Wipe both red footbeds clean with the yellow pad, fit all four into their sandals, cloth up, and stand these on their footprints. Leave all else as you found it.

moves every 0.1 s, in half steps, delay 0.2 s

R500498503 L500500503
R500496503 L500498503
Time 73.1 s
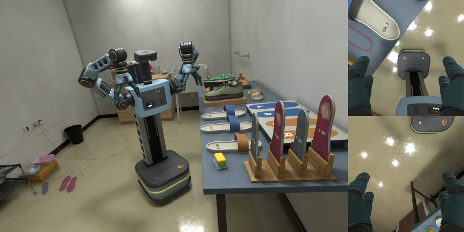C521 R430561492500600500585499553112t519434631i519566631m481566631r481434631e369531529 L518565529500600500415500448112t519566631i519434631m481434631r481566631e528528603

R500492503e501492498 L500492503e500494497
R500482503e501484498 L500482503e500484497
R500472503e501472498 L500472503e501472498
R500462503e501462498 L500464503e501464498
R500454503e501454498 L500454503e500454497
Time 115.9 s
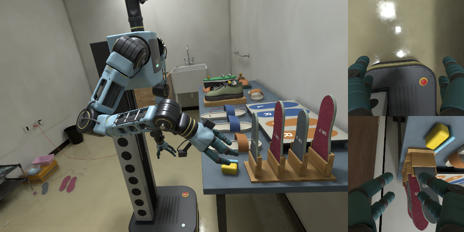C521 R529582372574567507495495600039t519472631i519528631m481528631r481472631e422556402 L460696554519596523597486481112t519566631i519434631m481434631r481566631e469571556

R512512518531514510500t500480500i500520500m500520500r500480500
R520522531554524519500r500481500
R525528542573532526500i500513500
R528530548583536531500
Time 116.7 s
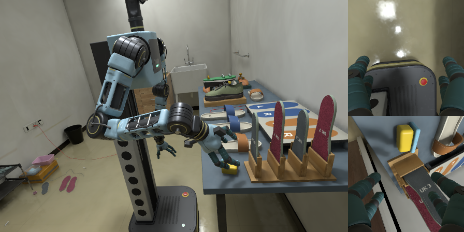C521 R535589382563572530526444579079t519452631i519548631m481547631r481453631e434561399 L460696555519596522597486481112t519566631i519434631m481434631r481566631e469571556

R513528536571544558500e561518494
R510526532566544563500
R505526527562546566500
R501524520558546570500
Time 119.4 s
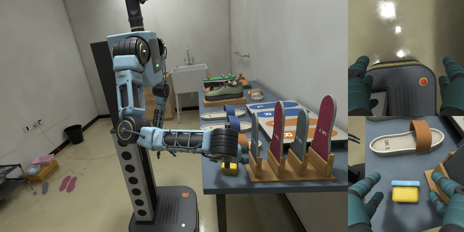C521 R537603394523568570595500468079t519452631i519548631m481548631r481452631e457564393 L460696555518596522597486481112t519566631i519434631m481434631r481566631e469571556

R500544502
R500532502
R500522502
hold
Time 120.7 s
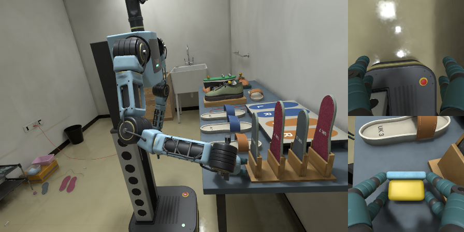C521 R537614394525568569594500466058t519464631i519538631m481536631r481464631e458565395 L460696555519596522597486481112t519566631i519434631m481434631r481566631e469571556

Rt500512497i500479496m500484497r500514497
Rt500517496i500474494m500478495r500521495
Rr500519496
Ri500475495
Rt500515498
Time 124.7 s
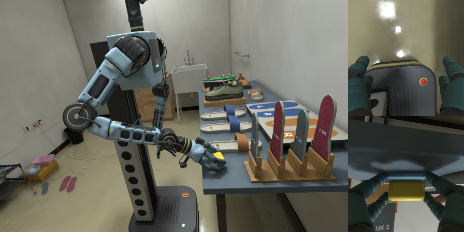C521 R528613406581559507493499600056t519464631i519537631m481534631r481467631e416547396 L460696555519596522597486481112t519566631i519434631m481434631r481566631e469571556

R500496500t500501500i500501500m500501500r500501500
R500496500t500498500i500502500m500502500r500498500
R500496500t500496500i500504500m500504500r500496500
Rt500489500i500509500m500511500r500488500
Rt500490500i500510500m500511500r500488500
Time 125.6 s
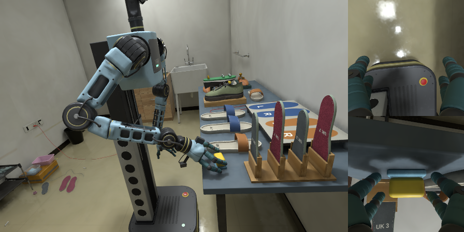C521 R528613405581559506493500600077t519453631i519547631m481546631r481454631e415547396 L460696555519596522597486481112t519566631i519434631m481434631r481566631e469571556

R482450498504502499500
R478428497510508497500i500502500
R485420494525518493500
R497424490546534490500e468480530
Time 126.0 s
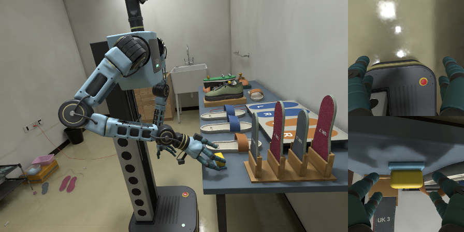C521 R525606405581558506494498600084t519450631i519550631m481550631r481450631e412542395 L460696555519596522597486481112t519566631i519434631m481434631r481566631e469571556

R512434487563546484500
R520442484573554481500
R524446485577556480500
R524448483581554480500
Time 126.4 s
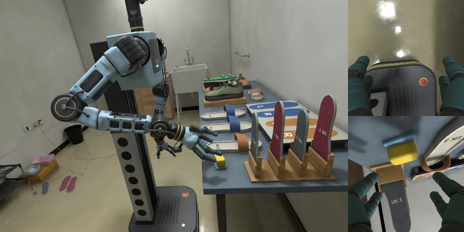C521 R526594403586551504516466593084t519450631i519550631m481550631r481450631e407541402 L460696555519596522597486481112t519566631i519434631m481434631r481566631e470571557

R524450485583550479500
R524450485584548477500
R524454485586544477500
R522456487588540477500
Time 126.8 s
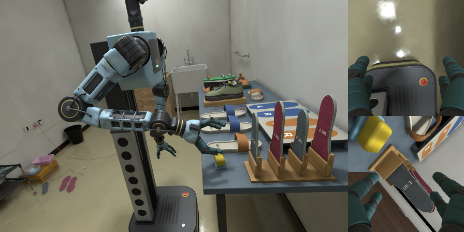C521 R530585400592539498533426558084t519450631i519550631m481550631r481450631e406545412 L460696555519596522597486481112t519566631i519434631m481434631r481566631e470571557

R522460487588536475500
R522464487590534475500e515524542
R522470489590532473500e517524537
R520476488592528474500e517520524
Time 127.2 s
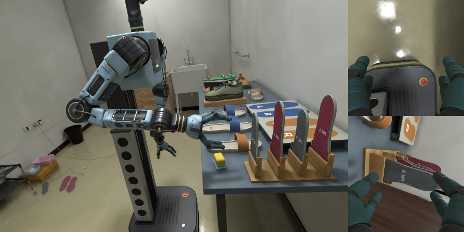C521 R534577398596528494529404505084t519450631i519550631m481550631r481450631e408549419 L460696555519596522597486481112t519566631i519434631m481434631r481566631e470571556

R519484490592524474500e514516504
R520488488594522474500e516516502
R520492488594518474500e522522519
R517494490594516476500e526526534
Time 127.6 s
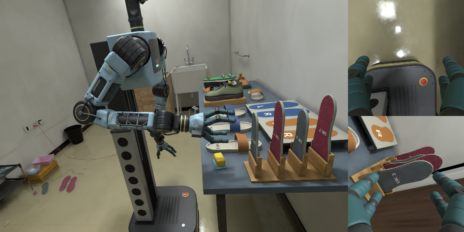C521 R538574396598517492511414450084t519450631i519550631m481550631r481450631e411552422 L460696555519596522597486481112t519566631i519434631m481434631r481566631e469571556

R517494492594512476500e529528540
R519496494594510476500e531526538
R521500493590508477500e533524528
R525502491579506478500e534524517
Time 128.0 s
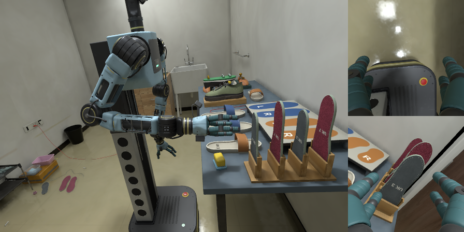C521 R541573394599508490495454412084t519450631i519550631m481550631r481450631e416557427 L460696555519596522597486481112t519566631i519434631m481434631r481566631e470571557

R531506492565504482500e534524502
R539508493548504486500e537526491
R549512492531502492500e541526481
R555514493
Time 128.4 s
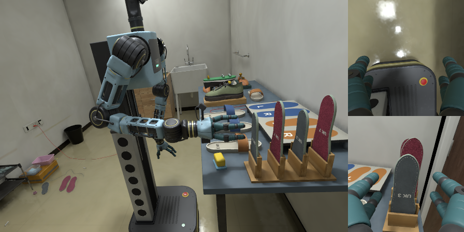C521 R546573393599501489489494401084t519450631i519550631m481550631r481450631e422561429 L460696555519596522597486481112t519566631i519434631m481434631r481566631e469571556

R553514493506500499500
R545512496
R531508496
hold
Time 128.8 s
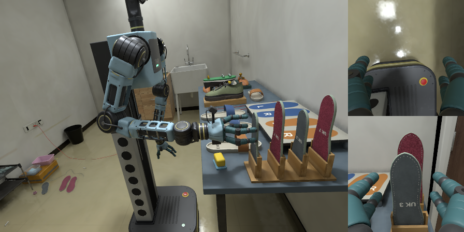C521 R555575392599499489489502401084t519450631i519550631m481550631r481450631e430565425 L460696555518596522597486481112t519566631i519434631m481434631r481566631e469571556

hold
hold
R500500500
hold
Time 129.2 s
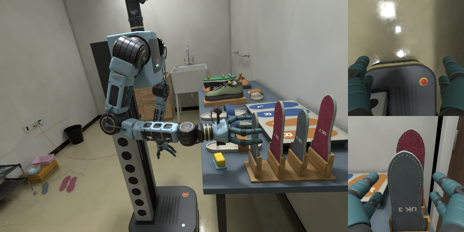C521 R557576391599500489489502401084t519450631i519550631m481550631r481450631e431566424 L460696555519596522597486481112t519566631i519434631m481434631r481566631e469571556

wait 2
R502498500t500513500i500489500m500488500r500513500
Ri500488500
Rt500512500i500489500m500488500r500512500
R502500500500502500500t500511500i500489500m500488500r500512500
Rt500505500i500490500m500495500r500505500
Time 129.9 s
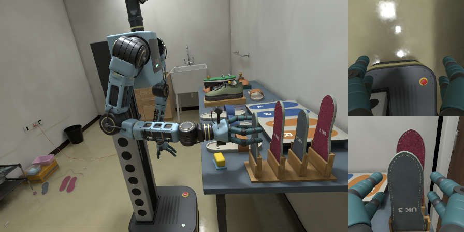C521 R557576391599500489489502401065t519460631i519542631m481541631r481459631e431566424 L460696555519596522597486481112t519566631i519434631m481434631r481566631e469571556

R500500500t500505500i500495500m500495500r500505500
Ri500496499m500495499r500504499
Rt500510499i500487498m500485498r500514498
Rt500516497i500477495m500476495r500523495
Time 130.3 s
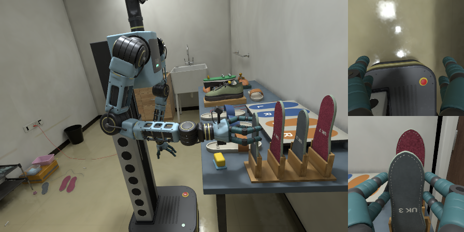C521 R557576391599500488488502401053t519466631i519536631m481535631r481466631e432566424 L460696555519596522597486481112t519566631i519434631m481434631r481566631e469571556

Rt500518496i500474494m500473494r500526494
R500490500t500517496m500474493
R500470500
R500440500
R500410500e468432312
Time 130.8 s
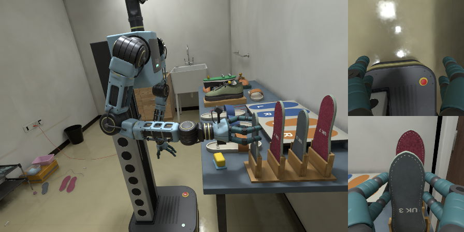C521 R557573391599500488488502401051t519468631i519535631m481534631r481468631e431566421 L460696555518596522597486481112t519566631i519434631m481434631r481566631e469571556

R499390504500498498500e484406294
R498386512500496500500e503398321
R496392530496490498500e510412374
R493406556489478494500e506434422
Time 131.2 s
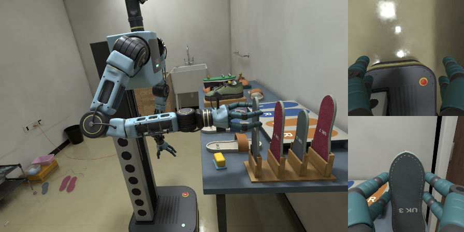C521 R557558391599499488488502401051t519468631i519535631m481534631r481468631e427552390 L460696554519596523597486481112t519566631i519434631m481434631r481566631e469571556

R489422585483464492500e501458460
R488440611475450487500
R488456627474442485500
R488466636470436484500
